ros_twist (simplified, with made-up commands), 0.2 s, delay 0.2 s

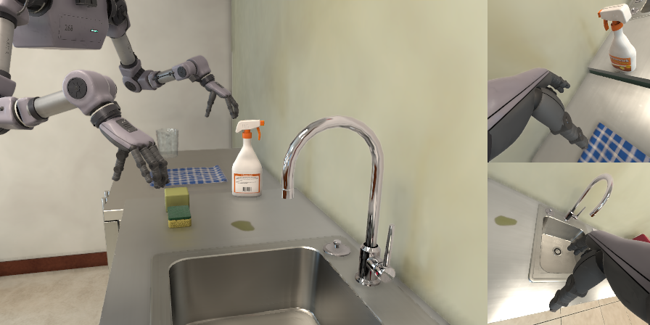R 486 -386 210, 0 0 -100, 100 0 0, 96, tips 15 -12 123, 26 105 124, 5 106 125, -16 106 122, -40 102 103. L 412 384 250, 0 0 -100, -100 0 0, 96, tips 15 12 123, 26 -105 124, 5 -106 125, -16 -106 122, -40 -102 103. Base. Camera 930 -1116 458, -26 93 -25, 96 27 0

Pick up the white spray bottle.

right_twist: {linear: {x: 0.000, y: 0.000, z: 0.000}, angular: {x: 0.00, y: 0.00, z: 0.00}}
right_gripper: {position: 0.096}
right_thumb: {thumb_x: 0.000, thumb_y: 0.000, thumb_z: 0.000}
right_index: {index_x: 0.000, index_y: 0.000, index_z: 0.000}
right_middle: {middle_x: 0.000, middle_y: 0.000, middle_z: 0.000}
right_ring: {ring_x: 0.000, ring_y: 0.000, ring_z: 0.000}
right_little: {little_x: 0.000, little_y: 0.000, little_z: 0.000}
left_twist: {linear: {x: 0.000, y: 0.000, z: 0.000}, angular: {x: 0.00, y: 0.00, z: 0.00}}
left_gripper: {position: 0.096}
left_thumb: {thumb_x: 0.000, thumb_y: 0.000, thumb_z: 0.000}
left_index: {index_x: 0.000, index_y: 0.000, index_z: 0.000}
left_middle: {middle_x: 0.000, middle_y: 0.000, middle_z: 0.000}
left_ring: {ring_x: 0.000, ring_y: 0.000, ring_z: 0.000}
left_little: {little_x: 0.000, little_y: 0.000, little_z: 0.000}
cmd_vel: {linear: {x: -0.219, y: 0.162}, angular: {z: -0.48}}
